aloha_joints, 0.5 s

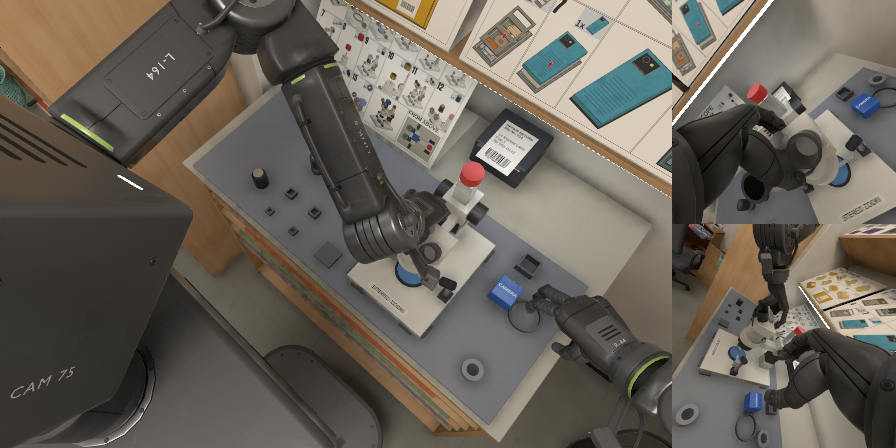R joints 111 83 -131 121 128 -33 -61, 407 -233 269, 9 24 -97, 36 90 26, 45, tips 12 11 104, 20 68 105, 5 68 105, -8 34 55, -18 33 50. L joints 99 9 -122 119 46 -78 124, 426 -20 212, 3 1 -100, -100 -2 -3, 56, tips 12 -4 104, 20 -72 105, 6 -73 105, -8 -36 47, -18 -35 43. Torso joints 848. Base. Camera 144 -141 883, 28 32 -91, 68 -73 -5
[1.730, 0.155, -2.135, 2.073, 0.803, -1.355, 2.171, 0.69, 0.012, -0.004, 0.104, 0.020, -0.072, 0.105, 0.006, -0.073, 0.105, -0.008, -0.036, 0.047, -0.018, -0.035, 0.043, 1.946, 1.456, -2.290, 2.113, 2.238, -0.573, -1.071, 0.55, 0.012, 0.011, 0.104, 0.020, 0.068, 0.105, 0.005, 0.068, 0.105, -0.008, 0.034, 0.055, -0.018, 0.033, 0.050, 0.848, 0.000, 0.000, 0.000]

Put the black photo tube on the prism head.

[1.843, 0.154, -2.114, 2.115, 0.906, -1.334, 2.169, 0.78, 0.013, -0.001, 0.104, 0.020, -0.077, 0.105, 0.005, -0.077, 0.105, -0.008, -0.034, 0.053, -0.018, -0.033, 0.047, 1.946, 1.458, -2.290, 2.114, 2.238, -0.574, -1.071, 0.55, 0.012, 0.010, 0.104, 0.020, 0.068, 0.105, 0.005, 0.068, 0.105, -0.008, 0.034, 0.054, -0.017, 0.033, 0.049, 0.848, 0.000, 0.000, 0.000]
